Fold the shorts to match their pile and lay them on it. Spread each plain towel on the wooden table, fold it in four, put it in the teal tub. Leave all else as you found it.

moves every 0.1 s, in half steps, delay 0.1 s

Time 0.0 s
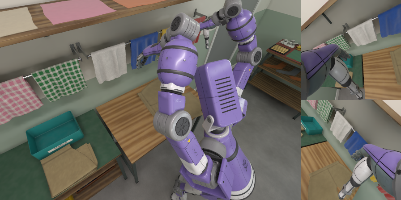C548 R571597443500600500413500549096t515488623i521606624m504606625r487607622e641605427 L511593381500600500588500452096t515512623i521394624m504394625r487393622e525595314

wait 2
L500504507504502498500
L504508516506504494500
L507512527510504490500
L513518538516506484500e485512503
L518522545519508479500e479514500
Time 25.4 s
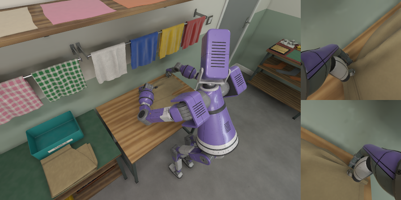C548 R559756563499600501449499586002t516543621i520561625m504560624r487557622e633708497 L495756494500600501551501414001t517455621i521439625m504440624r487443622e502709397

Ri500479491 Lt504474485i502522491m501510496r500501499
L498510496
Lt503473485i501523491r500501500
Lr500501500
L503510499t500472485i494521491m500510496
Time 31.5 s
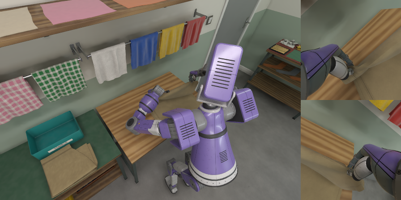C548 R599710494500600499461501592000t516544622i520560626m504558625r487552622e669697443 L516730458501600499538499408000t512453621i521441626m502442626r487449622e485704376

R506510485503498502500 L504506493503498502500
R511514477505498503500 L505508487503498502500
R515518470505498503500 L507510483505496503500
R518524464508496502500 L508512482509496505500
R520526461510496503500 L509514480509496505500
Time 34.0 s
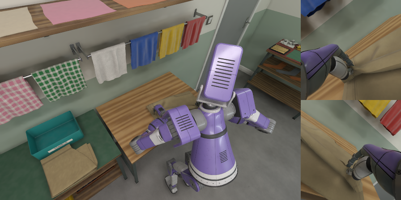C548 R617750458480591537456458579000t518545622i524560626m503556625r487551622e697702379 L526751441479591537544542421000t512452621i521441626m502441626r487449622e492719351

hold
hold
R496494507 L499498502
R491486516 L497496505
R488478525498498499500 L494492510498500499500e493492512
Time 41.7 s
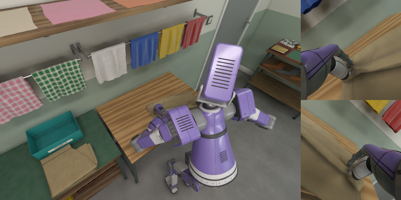C548 R619751462482593533455462581000t518545622i524560626m503556625r487551622e699699385 L527751443482593533546537419000t512452621i522441626m502441626r487448622e492719354

R502500501495500497500t502528485i495477490m502490495 L497500501496500500500t507475486i498523490m503513494r500500499
R502500501491500495500t499514494i496485495m502495498r500503500 L497500501492500498500t505489495i498515494m502508496r500497499
R500500500491500495500t496496501i494496498m501501500r500507500 L499498502491500495500t503507502i500504498m502502498r500493500
R500500500490500494500t495491501i493499499m500503500 L497498501491500495500t503512503i501501499m501501499
R500498500490500494500t496487501i497501498m500507500r500508500 L498500499490500494500t503515503i500497499m501498499r500493500
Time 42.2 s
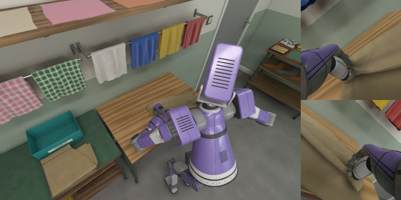C548 R619751462485595528454468583002t518541623i523560626m504557625r487556622e700697389 L527751443484595528546532417001t513458623i521442625m504441626r487443622e492718355

R500498500490498494500t497492501i498500499m500504500r500503500 L500500500490500494500t502510502i500497500m500498500r500497500
R500500500489498496500t498492501i499505500m500506501r500506500 L502500501491500495500t501508501i500494501m500495500r500495500
R500500500490500497500t500497500m500503500 L500500500491500495500t500502500i500497500m500498500r500497500
R501500498491500495500t501496500i501506501m500505500r500506500 L498498499491500495500t499503499i500495500m500495500r500494500
R501498498491500495500t501499500i501502500m500502500r500502500 L501498498491500495500t499500500i500499500m500498500r500498500
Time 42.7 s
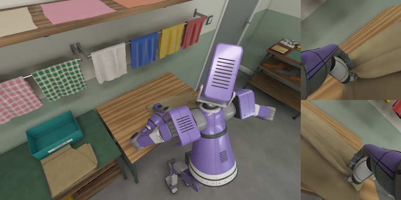C548 R620751462489598518452479585020t515529624i520564625m504564625r487564622e702692398 L527751442489598519548522415019t516471625i521437625m504437625r487436622e491718357

R503498495490500494500t500495500i500505500m500505500r500505500 L503500495490500494500t500505500i500494500m500494500r500494500
R505500491490500494500t500498500i500502500m500502500r500502500 L505500491489500496500t500502500i500498500m500498500r500498500
R508500486490500494500t500493500i500507500m500507500r500507500 L509500484490500497500t500507500i500493500m500493500r500493500
R511498481491500495500t500498500i500502500m500502500r500502500 L512500479491500495500t500502500i500499500m500498500r500499500e496498502
R513498478491500495500t500493500i500507500m500506500r500506500 L512498475490500494500t500506500i500494500m500494500r500494500e497496501
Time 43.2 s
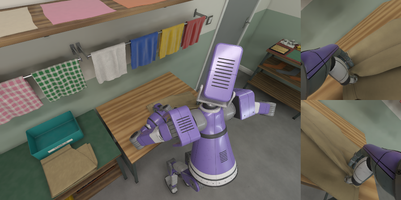C548 R621751459495599509451489587033t515523624i521571625m504571625r487571622e703687403 L528751439494599510548512413032t515476625i521430625m504430625r487429622e491717359

R513500478491500495500t500494500m500505500r500505500e507468511 L513498478491500495500t500506500i500494500m500494500r500494500
R507500488493500496500t500495500e504478514 L508500486495500497500
R502500497
hold
hold
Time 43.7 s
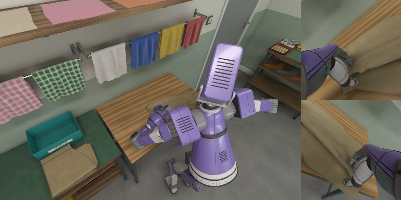C548 R623751455498600504451495587044t515517624i521576625m504577625r487577622e704682405 L531751435497600505549506413044t515483625i521423625m504423625r487423622e491717358

hold
R496492500 L499492497498500499500
R491482499t500499500i500501500m500501500r500501500 L499482497t500501500i500499500
R488472500 L498470496498500499500
R487472502498500499500 L496466495
R492484502 L498478496498500499500
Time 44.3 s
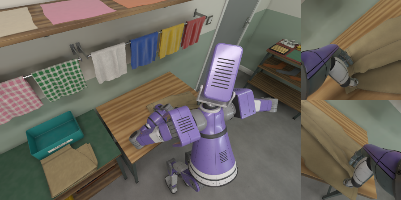C548 R622747455498600504451495587046t515516624i521577625m504577625r487578622e704681407 L530747434497600504549505413045t515483625i521423625m504423625r487423622e490717359

R497496501 L499494497
R500500500
hold
hold
R489498503496502500500t500498500i500502500m500502500r500502500 L503498506497502498500t500502500i500498500m500498500r500498500
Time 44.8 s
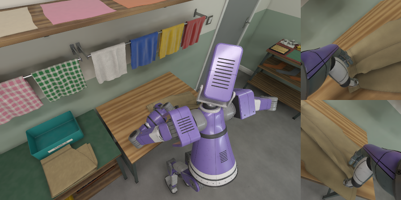C548 R621745455498600503451496587046t515516624i521577625m504577625r487578622e704680409 L530744434498600503549504413046t515483625i521422625m504423625r487423622e490716360

R480496507492506498500 L506496513493504496500
R471494513488510493500 L511496518487506495500m500498500
R461492515483510493500 L515494522483510493500
R449490517479510492500 L519492527480512491500
R441488519477512491500 L521490531478512490500
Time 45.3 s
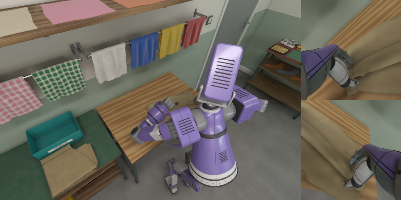C548 R613744457502600492458508590050t515514624i521579625m504579625r487580622e697691415 L533743438503600492543492410050t515485625i522421625m504421625r487421622e491716366

R440486520478512490500 L520490533477514491500
R442486520478512490500 L519492532477514491500e515484555
R448490518478514490500 L518494529478514490500
R451494518477514491500 L518496529478514490500
R455506518479514492500e431510543 L516506528480512491500
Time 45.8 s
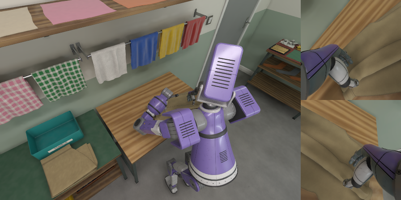C548 R598741462509595470471532590050t515514624i521579625m504579625r487580622e671710430 L539741445509595470530469410050t515485625i522421625m504421625r487421622e496713381

R462518517481512493500e451496536 L514518527481512493500
R471532513484510495500e469494526 L512532523482510494500
R477540512488510497500e474502513 L509540521486508496500
R481538510489508498500 L506538517490508497500
R487524506494506499500 L503524511494506499500
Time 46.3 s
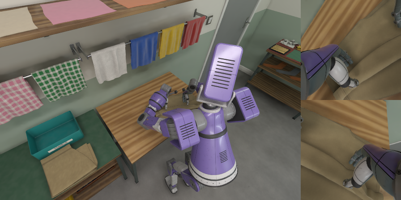C548 R589748465510588453482548586050t515514624i521579625m504579625r487580622e658712438 L542748451510588453519452414050t515485625i522421625m504421625r487421622e502711390

R494514503 L502514504
R499504502500500500500 L502504501
hold
hold
R500500496 L499500497
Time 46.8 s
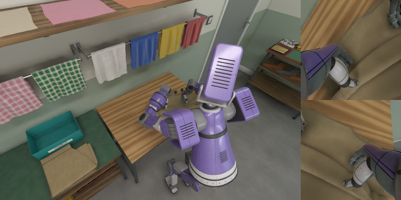C548 R588751465510587451484550585050t515514624i521579625m504579625r487580622e655713438 L543750452509587451517450415050t515485625i522421625m504421625r487421622e504712392

R502500492 L501500491
R504500486 L504500486
R504500481 L504502481
R505500480 L503502479
R506500478 L504500477
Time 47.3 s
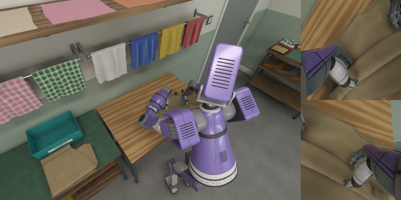C548 R589751462510587451483550585050t515514624i521579625m504579625r487580622e656713437 L543751449509587451517450415050t515485625i522421625m504421625r487421622e503713390

R504500477 L505500475
R505502475 L505500475
R505502475e512498495 L504500477
R504500477e513492501 L504500477
R504500477e513490501 L504502477
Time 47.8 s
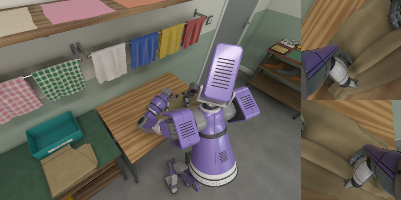C548 R590751455510587452484549585050t515514624i521579625m504579625r487580622e659714435 L544751442509587452517451415050t515485625i522421625m504421625r487421622e501714386

R503500474e513492501 L505502475
R505500475 L505500475e488500489
R506500478 L504500477e484494491
R503500479 L505500480e485492494
R502500480 L505502480e488494493
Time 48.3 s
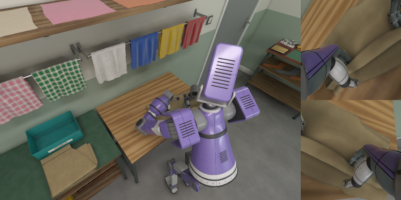C548 R591751449509587452484549585050t515514624i521579625m504579625r487580622e663712434 L546751436509587452517451415050t515485625i522421625m504421625r487421622e499715382

R502500485 L504500486e492496493
R503500490 L502500489
R503502495
hold
hold
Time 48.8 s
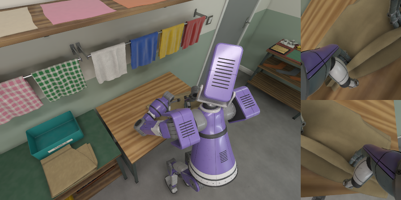C548 R592751446510587451484550585050t515514624i521579625m504579625r487580622e664713433 L546751433509587451517450415050t515485625i522421625m504421625r487421622e497714380

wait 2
R502500497498500499500 L500500496498500499500
R507500492496500500500 L502500489
R511498488496498500500 L500500484498500499500
R513498485496496500500e516486505 L500498479496500500500e486492496
R516500484494496499500e518482508 L501498475496500500500e483488497
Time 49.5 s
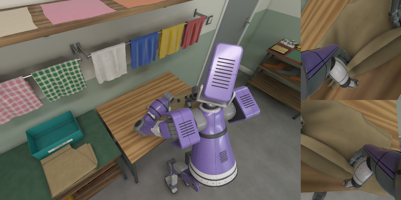C548 R594751444510586449483552584050t515514624i521579625m504580625r487580622e665713433 L546751430510586450516449415050t515485625i522421625m504421625r487420622e496714379

R517500482492498498500e518482506 L501500475496500500500e482488494
R518500481492498498500 L502500473494500499500e485490494
R520500482492496498500 L502500473e486490492
R518500481492496498500 L502500473496500500500e486490492
R517498482492496498500 L502498473494500499500e486490492
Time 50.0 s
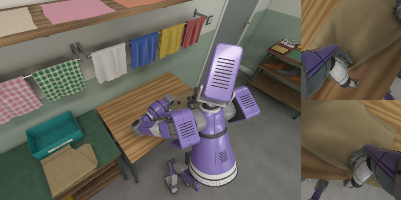C548 R599750439514582444481558579050t515514624i521579625m504579625r487580622e670709433 L547751423510584447516446418050t515485625i522420625m504420625r487420622e492711377

R517498482492496498500 L502500473494500499500e486490492
R517498482491496499500 L501500475495502497500e485490494
R519500483491498499500 L500498477e487490495
R519498483492498498500 L501496478496500500500e489488496
R519494483492498498500 L501494478496500500500e489486498
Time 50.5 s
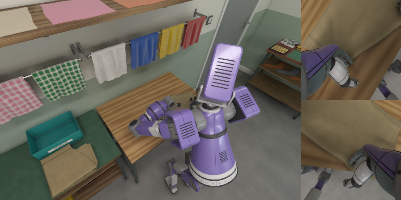C548 R604750433516577438480564574050t515514624i521579625m504579625r487580622e674707431 L547750415511582443515442420050t515485625i522420625m504420625r487420622e488709375

R518494485492498498500 L501492478494500499500e488486500
R517492487494500499500 L502488480e489486503
R515490490494500499500 L500484484496500500500e489484503
R511492493495500497500 L500488488e492490502
R507494495497500498500 L500492493
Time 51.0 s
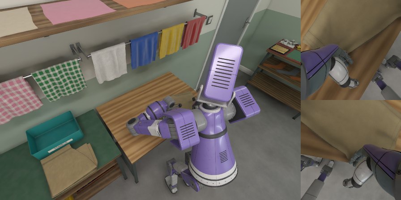C548 R608748430518573434480569570050t515514624i521579625m504579625r487580622e678704430 L547747410511579440515439422050t515485625i522420625m504420625r487420622e485705375

R505496496 L500496496
hold
hold
hold
R486494501502494501500e489496515 L492494502503504499500
R472486500505488503500e478494526 L482488503505508499500
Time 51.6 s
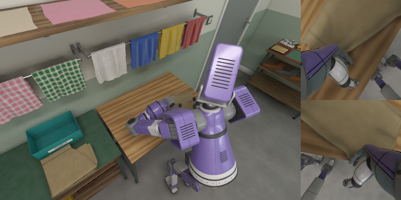C548 R609747429519572433481570569050t515514624i521579625m504579625r487580622e679703430 L547746409511579440515438423050t515485625i522420625m504420625r487420622e484704376

R457476498510482506500e466492538 L469480505510512499500
R445468496512478507500e453490549 L459472506513516501500
R435460497513474510500e439486557 L451466509516520500500
R428456497515470511500e429480558 L446462510516522500500
R429456496516470509500e423474557 L446462510516522500500
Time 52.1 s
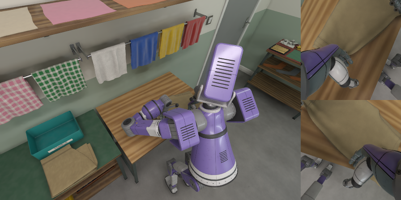C548 R597740429525579444464561570050t515514624i521579625m504579625r487580622e668701442 L538740411504585447504447415050t515485625i522420625m504420625r487420622e478697370

R429458496516470509500e422466554 L447466511517520498500
R427466495515468511500e424462548 L450472510517520498500
R425474494515468511500i500501500r500501500e426460540 L451478513516522500500t500501500r501499500
R423484493514468512500e427476527 L452486516516524500500
R423492493511468513500t500498500i500502500m500502500r500502500e435494513 L453494517514524496500t500502500i499499500m500498500r500498500
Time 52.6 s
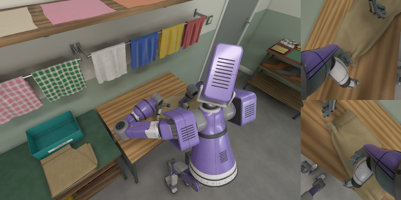C548 R577730428532588465439547564050t515514624i521579625m504579625r487580622e646692456 L523732415495592461485461409050t515485625i522420625m504420625r487420622e470686358

R424498491505468515500e442504504 L456500516510526494500
R421502489503468515500t500497500i500502500m500502500r500502500e443504502 L457502519509528492500t500502500i500498500m500498500r500498500
R421504489501468514500 L458504520509528492500i500498500
R419504488501468514500t500498500i500502500m500502500r500502500 L458504520508528493500t500502500i500497500m500498500r500498500
R420506486503468515500 L460506521508526493500
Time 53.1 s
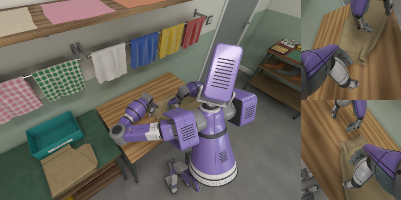C548 R555730426529594480417535543055t515512624i521582625m504582625r487582622e629691457 L511732420492596473460472413054t515488625i521419625m504418625r488418622e467681348

R420508486503466515500t500498500i500502500m500502500r500502500 L459506523510526494500t500503500i500498500m500498500r500498500
R416508486503466515500 L459506523510528494500
R416508486503468515500t501498500i500502500m500502500r500502500 L461506524508530493500t500503500i500498500m500498500r500498500
R418510485503468515500 L462506522508530493500
R417512484501466514500t500498500i500502500m500503500r500502500 L461508524508528493500t501502500i500498500m500497500r500497500
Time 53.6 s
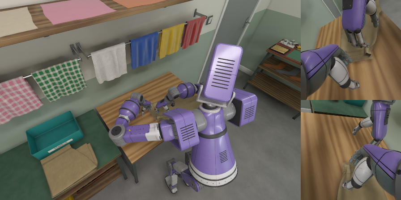C548 R532732423521597490404522515060t515509624i521584625m504584625r487585622e614693455 L500733427493598483437482424060t514491625i521416625m504416625r488415622e467680347

R417510484501466514500t500498500i500502500r500502500e447496481 L462508522508528493500i500498500
R416510486503468515500t500497500i500502500m500502500r500503500 L462508522508528493500t500502500i500498500m500498500r500497500
R416510486502468517500i500502500 L461508524508528493500i500498500
R418512485500466516500t500498500i500502500m500502500r500502500e444488477 L461508524508528493500t500502500i500498500m500498500
R425508486501470514500e447470483 L465506521508526493500
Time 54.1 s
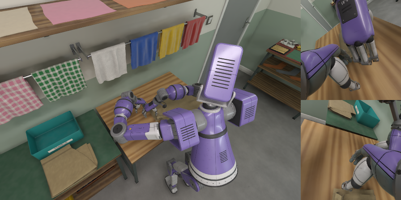C548 R509735419510599497402510483066t515506625i521587625m504587625r487588622e598692448 L490736433496600493418493443066t515494625i521413625m504413625r488411622e468684353

R433506489502474513500t500498500i500501500e451474481 L468506519507524495500t500502500i500499500r500499500
R447506492501480510500t500499500e462488478 L474504513506518497500i500499500
R464504495500486507500 L482502511503512499500
R483502497500492504500 L493502505502506501500
L497502501
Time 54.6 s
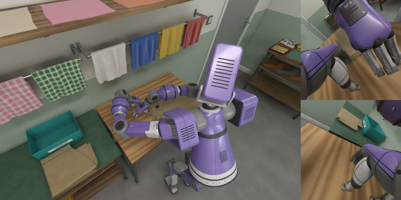C548 R492737416501600500408501462069t515505625i521589625m504589625r487589622e585687443 L482737438501600499408500460070t515496625i521411625m504411625r487411622e470686361

R499500502 L498500499500500500500
hold
hold
hold
B501497501
B502492503
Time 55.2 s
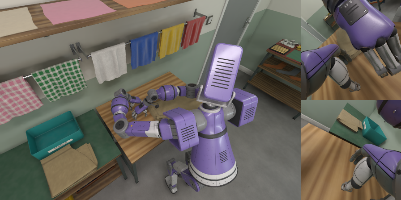C548 R491737416500600499408500461069t515505625i521589625m504589625r487589622e585688442 L482737438501600500408500461070t515496625i521411625m504411625r487410622e470686361

B503486505
B505480507
B506475508
B507471509
R502500501 B507468510
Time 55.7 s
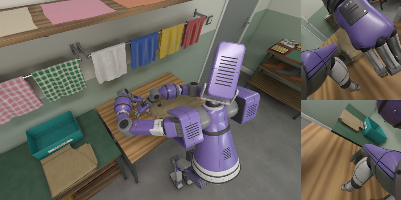C548 R497737419500600500409500459069t515505625i521589625m504589625r487589622e590688447 L487737441501600500409500459070t515496625i521411625m504411625r487410622e477686364

B508466512
B508466512
B508465512
B508466511
B508467511
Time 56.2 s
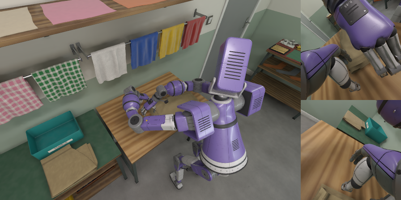C548 R509737426500600499411500455069t515505625i521589625m504589625r487589622e601688458 L498737448501600500411500455070t515496625i521411625m504411625r487410622e492686370

B507470510
B507473510
B506477508
B504482506
B502488504
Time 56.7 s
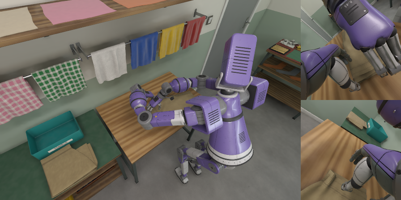C548 R520737433500600499413500452069t515505625i521589625m504589625r487589622e610688469 L508737454500600500413500452070t515496625i521411625m504411625r487410622e504686376

B501494502
hold
hold
R500508500 L500508500
R502516501 L502516501
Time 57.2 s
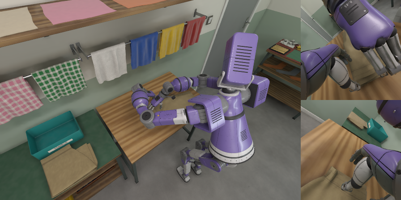C548 R522737434500600499413500451069t515505625i521589625m504589625r487589622e612688471 L510737456501600500413500451070t515496625i521411625m504411625r487410622e507686377

R502526504 L505526503
R501534505 L505532503
R502540504 L505540503
R502542504 L505542503
R502542504 L505542503
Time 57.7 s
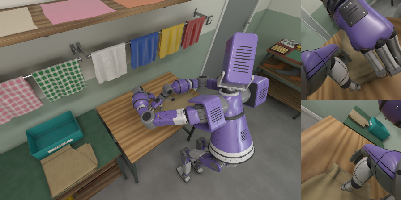C548 R522744435500600499413500451069t515505625i521589625m504589625r487589622e613692469 L511744456501600500413500451070t515496625i521411625m504411625r487410622e508689378

R501536505502502501500 L504536505502502501500
R502530504 L503528502
R501522503 L502518501
L500510500
L500504500
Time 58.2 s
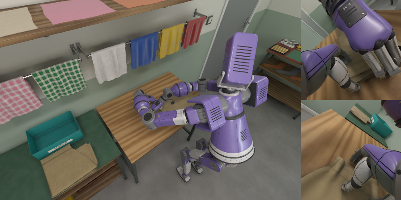C548 R523753436500600500412500452069t515505625i521589625m504589625r487589622e614696467 L512753457500600500412500452070t515496625i521411625m504411625r487410622e510693380

hold
R500500500
hold
R500504500 L500502500
R500506500 L500506500
R500508500 L500508500
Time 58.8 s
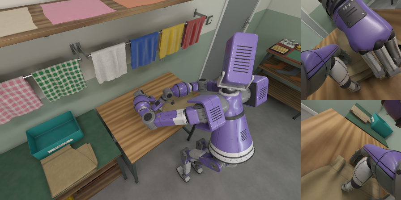C548 R523754436500600500412500452069t515505625i521589625m504589625r487589622e614696467 L512754457500600500412500452070t515496625i521411625m504411625r487410622e510693380

R500508500 L500508500
R500508500 L500508500
R500506500 L500508500
R500508500 L500510500
Lm501499500
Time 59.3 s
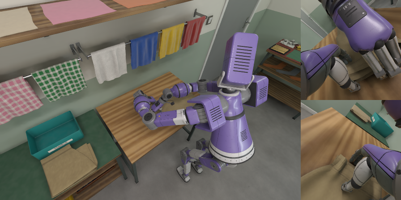C548 R523756436500600500412500452069t515504624i521589625m504589625r487589622e614697466 L512756457500600501412501452069t515496625i521411625m504411625r488410622e511694380

hold
Rt501503500i500498500m500498500r501498500 Lt500499500i500502500m500501501r500502500
R503508502t501507500i500496500r501494500 L502508501t500497500m500501500r500507500
R505508503t501502500i500498500r500498500 Lt501486500i500508500m500504500
Rt501506500i500498500m500498500r500496500 L503508502t500497500i500503500r500503500
R504506505t502520499i499489500m501494500r500496500 Lt500493499i500506500m500504500r500504500
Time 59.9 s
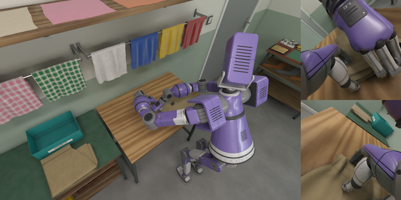C548 R523756436500600501412501452066t514506624i521586625m504587625r488585622e614697466 L512756457501600501412501452062t515491625i521414625m504414625r488415622e511694380

R504508505t503535495i499481498m501489499r500495500 L502508501t501479496i499516498m500509499r500507500
R505508503t504542490i499477496m500486498r500495500 L503508502t502464491i499524496m500513498
R503508502t503534490i500481496m500486498r500491500 L502510501t503467490i499524496m500514498r499508500
R502504501t502517494m500490498r500490500 L502508501t502482494m500510499r499507500
R503502502t500500501i500499500m500496500r500494500 L502506501t500501501i500502500m500504500r499503500
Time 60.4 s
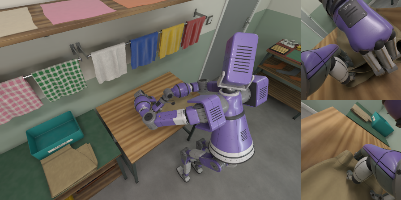C548 R524756437500600500412501452010t517543618i520563623m504572624r488578622e615697467 L514756458501600501412501452010t517457618i520436622m504428623r488424621e511695381

R503502502t499487505i500505502m500502502r500499500 L503506502t498516506i501494502m500498502
R503502502t498477506i500511502m500506502r500503500 L503506502t497525507i501488503m500494503r500497500
R505502503i501508502m500503502r500500499 L503506502t498519505i501490503m500496503r500499500
R506504506t499482503i501506501m500502501r500499500 L506508501t499512502i500491502
R506508506t500491502i500499500m500498500r500497500 L506510501t500503501i500496501m500500501r500502501
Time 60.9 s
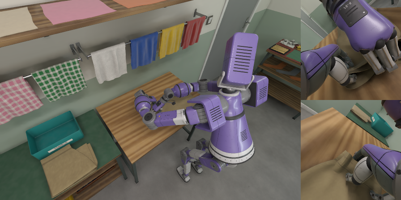C548 R525756437500600500412500452026t515530622i521571625m504572625r488573622e616698468 L514756458501600501413501452027t515473623i521433624m504430624r488427621e511695381

R506508506t501500501m500499500r500494500 L505510503i500497501m500500501r500503501
R506510506t501511499i500493499m500497499 L505508503t500495500i500500501r500504500
R506510506t503522494i500487497m500494498 L505508503t501482496i500507499m500503500r500505500
R506508506t504533486i499481494m500490496r500498500 L505508503t503469489i500515496m500507498r500504500
R505506503t504528487i499483495m500490497r500497500 L503508502t504467485i500518494m500509497r500505500
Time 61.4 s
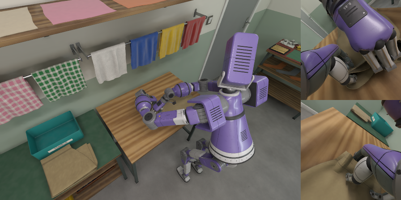C548 R527756438500600500412500452015t516536622i521565624m504568624r488567622e618698469 L516756459500600501413501452020t515469623i521436624m504434624r488433621e511695381

R503504502i499486495m500492498r500496500 L504508500t503478489i499515495m500508498r500504500
R505506503t503519490i500485495m500493499r500496500 L504508500i499515494m500507498r500504500
Rt503520489i500484494m500493498r500496500 L503508502t502480490i499516494m500507498r500503500
R504508505t503521489i500483494m501492498r500496500 L505508503i500517494m501507498r500503500
R506508506i499482494 L505508503t503479489i499518493m501508498r500503500
